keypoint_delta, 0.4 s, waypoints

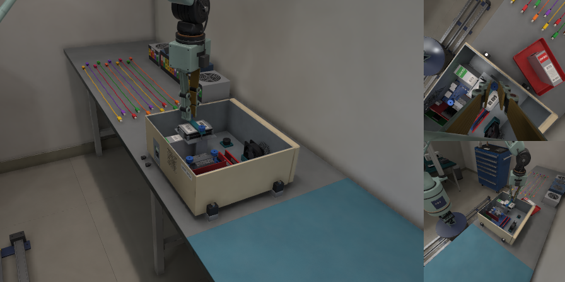R -51 549 1087, 0 100 0, 50 0 87, 21. Base. Camera 1512, 2 52 85, 100 -5 0

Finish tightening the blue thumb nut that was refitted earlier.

R500499499492500524509500477 B500500500
